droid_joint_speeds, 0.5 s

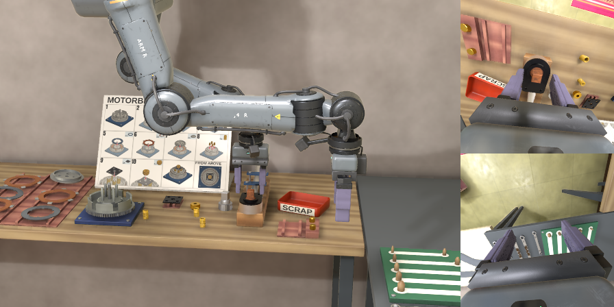R joints 12 0 0 83 0 -96 0, 504 -244 217, 0 0 -100, 0 100 0, 94. L joints -20 7 -17 99 -5 -78 113, 279 166 104, 0 0 -100, -100 1 0, 54. Torso joints 752. Base. Camera 425 -1711 775, -10 95 -29, 99 11 0

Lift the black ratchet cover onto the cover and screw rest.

[0.00, 0.00, 0.00, 0.00, 0.00, 0.00, 0.00, 0.00, 0.03, 0.00, -0.02, -0.14, 0.03, 0.10, -0.01, 0.42, 0.000, 0.000, 0.000, 0.000]
